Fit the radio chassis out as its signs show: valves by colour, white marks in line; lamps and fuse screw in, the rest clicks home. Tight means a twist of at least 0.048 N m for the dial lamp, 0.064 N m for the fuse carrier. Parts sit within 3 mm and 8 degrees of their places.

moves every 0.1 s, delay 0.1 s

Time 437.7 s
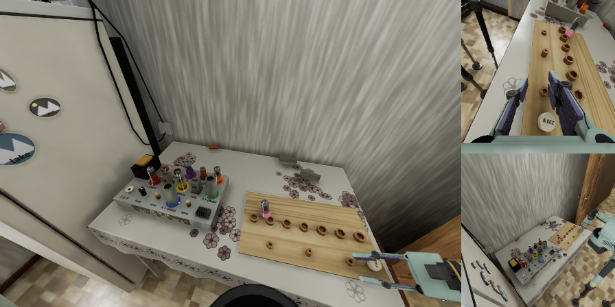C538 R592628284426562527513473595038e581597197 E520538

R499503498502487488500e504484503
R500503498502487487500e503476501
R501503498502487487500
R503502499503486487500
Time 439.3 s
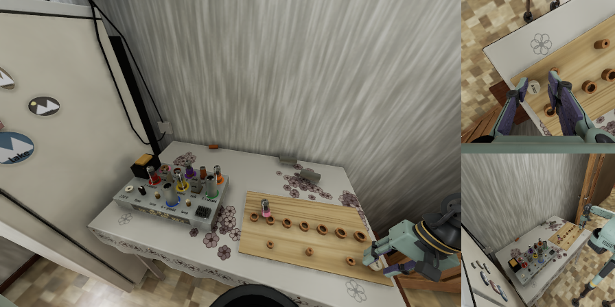C538 R603624287486599499426490567038e584574201 E520538

R508493504501492490500
R506494503501494492500
R504496503501496495500
hold
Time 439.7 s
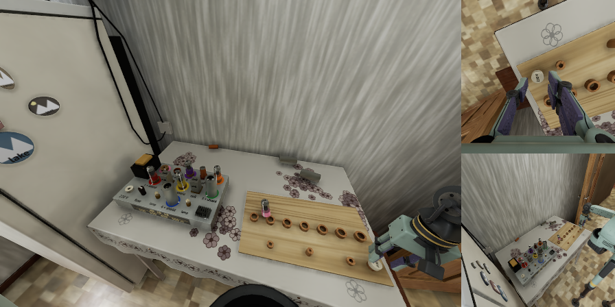C538 R606621288499600500418499558038e584571201 E520538

R501499501
hold
hold
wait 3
R500502499499504500500
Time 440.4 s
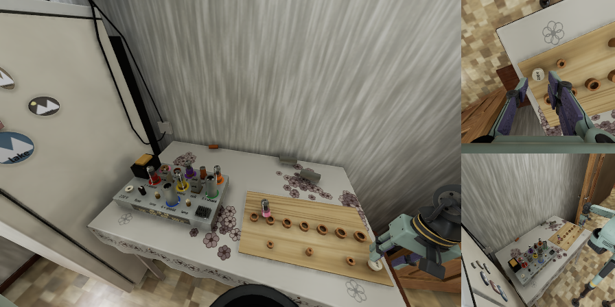C538 R607621289500600501418500557038e584571201 E520538

R499503499499508500500
R499503500500510500500
R500503500500510500500
R500503500500510500500
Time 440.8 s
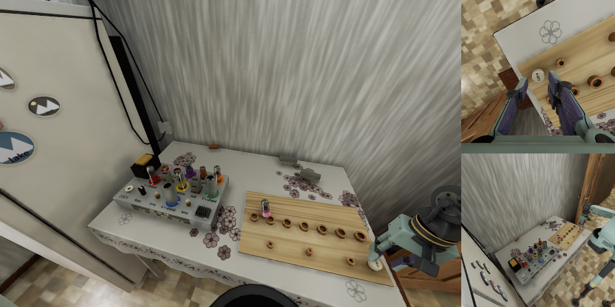C538 R606622288500600500423500563038e584571201 E520538

R500503500500510500500
R500504500500508500500
R500503500500504500500
R500502500500502500500
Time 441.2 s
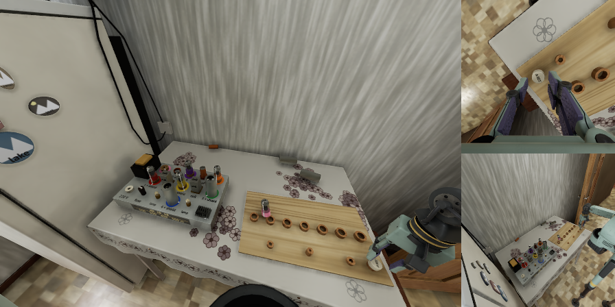C538 R607623288500600500434500575038e584571201 E520538

hold
hold
hold
hold
R500505500
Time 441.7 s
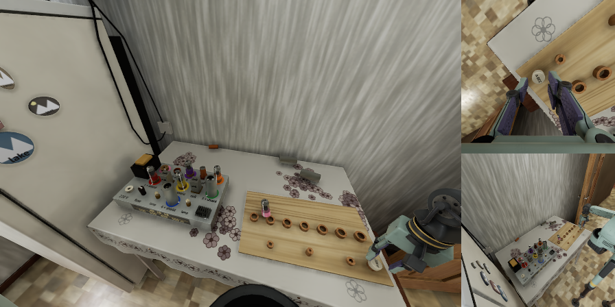C538 R607624288500600500435500576038e584571201 E520538

R500510500
R499511500
R499511500
R500511500
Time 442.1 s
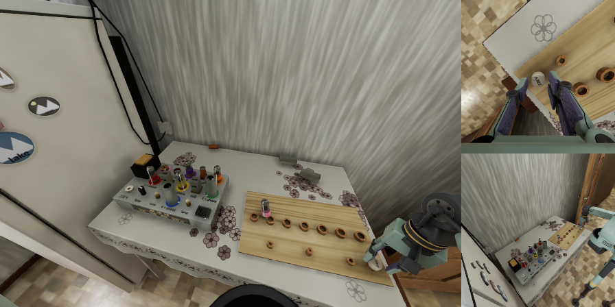C538 R606628288500600500435500576038e584572201 E520538

R500509500
R500505500
hold
hold
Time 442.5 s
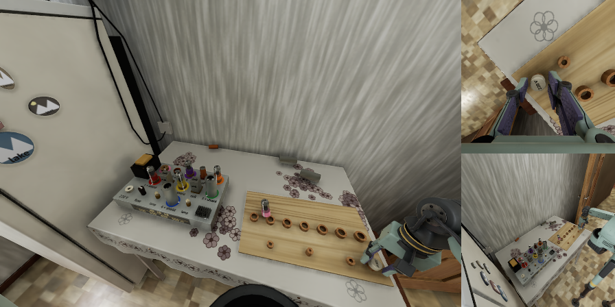C538 R606631288500600500435500576038e584574201 E520538

R500500500500500500478
hold
hold
hold
hold
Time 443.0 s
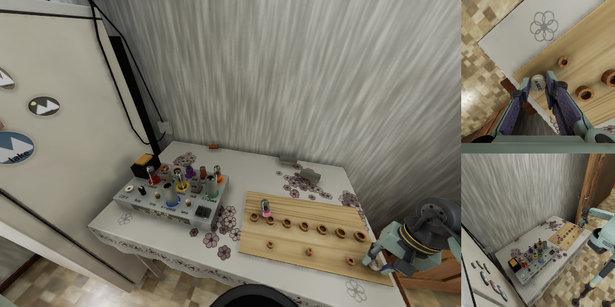C538 R606631288500600500435500576027e584574201 E520538

hold
hold
hold
hold
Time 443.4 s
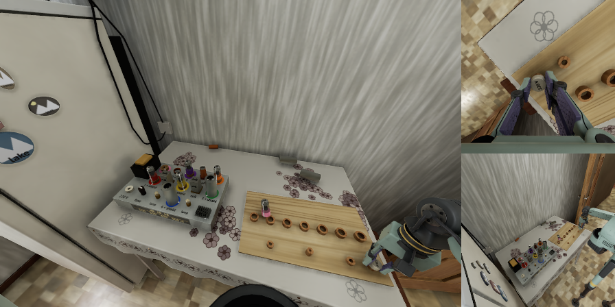C538 R606631288500600500435500576026e584574201 E520538

hold
R501493500
R500486500
R498478501
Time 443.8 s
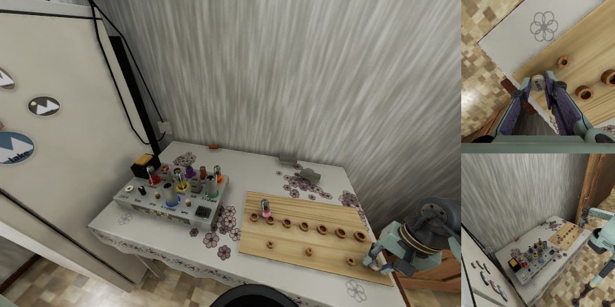C538 R606630288500600500435500576026e584574201 E520538

R494471502500499500500
R485466504500496500500
R475464507500492500500
R466465510499489500500
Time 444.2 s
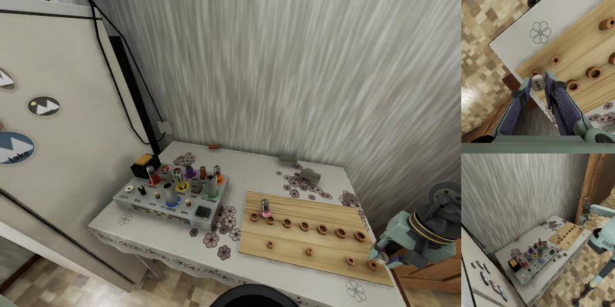C538 R603618289500600500433500575026e584568202 E520538

R459470512499489500500
R454474514500490501500
R452478514500490501500
R452482514500489501500
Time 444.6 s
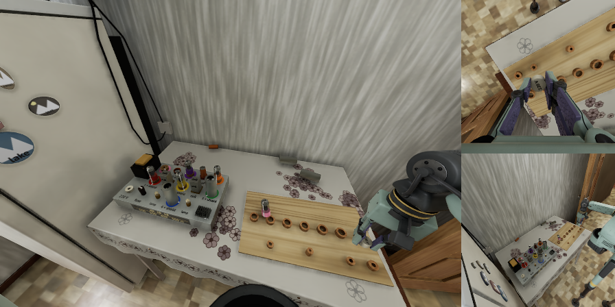C538 R586604295501600500422501563026e584560206 E520538

R449483515500489501500e505483522
R449485516500489501500e505481526
R450488516500490501500e505483529
R449489516500490501500e504483533
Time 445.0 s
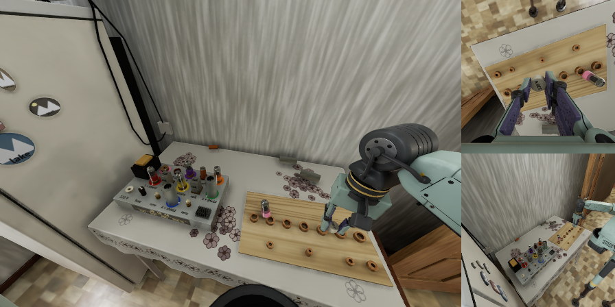C538 R565598301501600500413501550026e586553215 E520538

R448490515500489501500e502482536
R448491515500489501500e500482539
R448492516500490501500e503491548
R449493516500490501500e503497555
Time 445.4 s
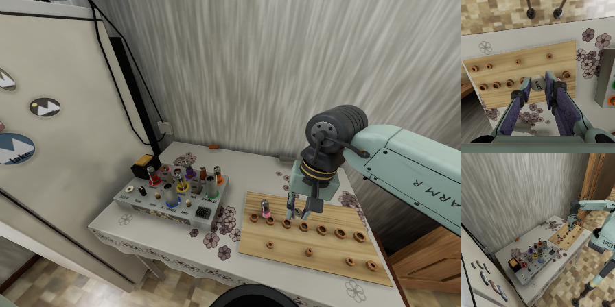C538 R545594307501600499407501537026e587545231 E520538

R448494516500489501500e498494556
R447494516501489501500e493497562
R448495516501490501500e490499561
R448496516500490501500e485503566
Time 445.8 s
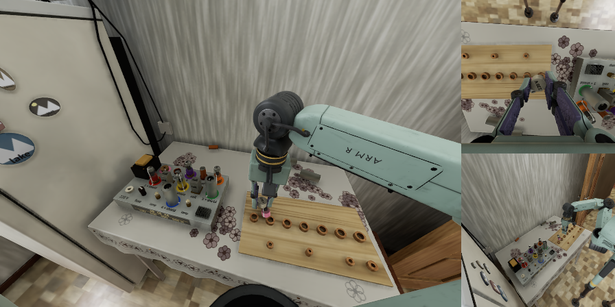C538 R520590315501600499402502520026e586542257 E520538

R448497516500490501500e478501564
R448498516500490501500e473505563
R448498515500490501500e468501556
R448499516501489501500e463504555
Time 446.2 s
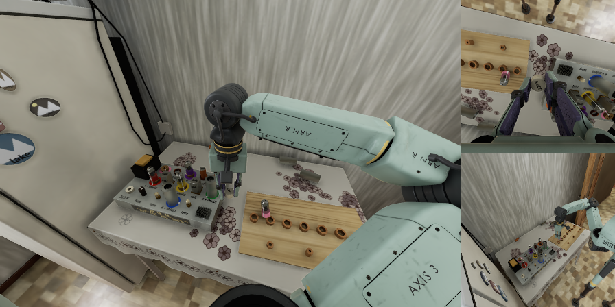C538 R497589322501600499400501505026e577543285 E520538

R447499516501489500500e459506553
R448501516500489500500e457503545
R448501516500490501500
R448501515501490501500
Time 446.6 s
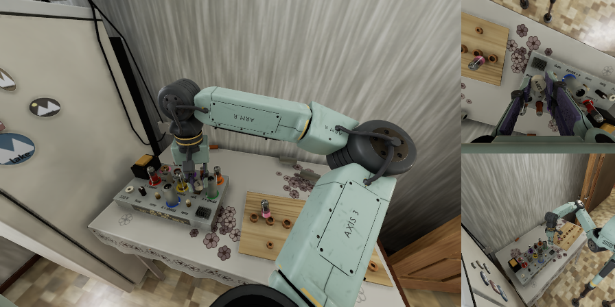C538 R474588329501600499401501488026e559544308 E520538

R449503515501490501500
R448504516501489501500
R449505517501489501500
R448506517501489501500
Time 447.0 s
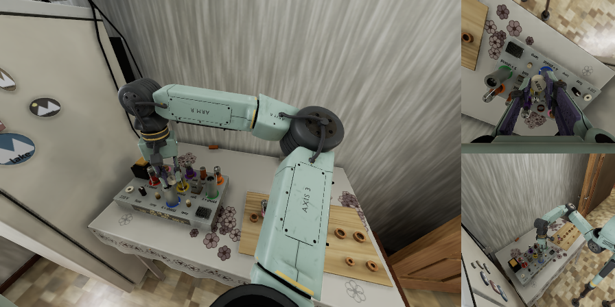C538 R451589335501600499404501473026e538543320 E520538

R448507517501490501500
R448509516501490501500
R450510516501489501500
R450512517501489501500
